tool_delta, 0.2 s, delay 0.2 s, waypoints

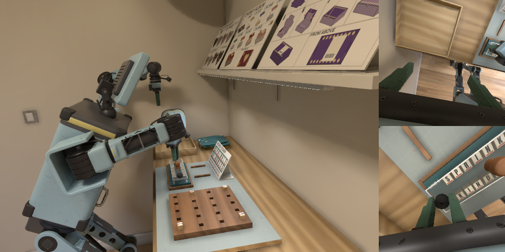R -112 473 1225, 0 100 0, -28 0 -96, 27. L -208 203 1473, 0 100 0, 16 0 -99, 110. Base. Camera 554, -2 24 97, 100 8 0

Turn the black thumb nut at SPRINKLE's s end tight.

R500501502499500598494 L500500500 B500501500
